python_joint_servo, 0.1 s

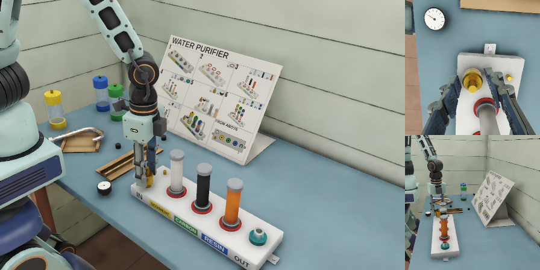R joints 67 16 22 138 -13 28 -144, 245 -228 914, 0 0 -100, 95 33 0, 44. Torso joints 377. Base. Camera -239 -770 1471, 68 52 -52, 63 -78 4
arm.servo_j([1.174, 0.280, 0.388, 2.412, -0.224, 0.483, -2.505])
arm.gripper.move(0.044)
torso.move(0.377)
base.move(0.000, 0.000, 0.000)

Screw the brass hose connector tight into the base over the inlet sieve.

arm.servo_j([1.302, 0.299, 0.527, 2.412, -0.318, 0.494, -2.834])
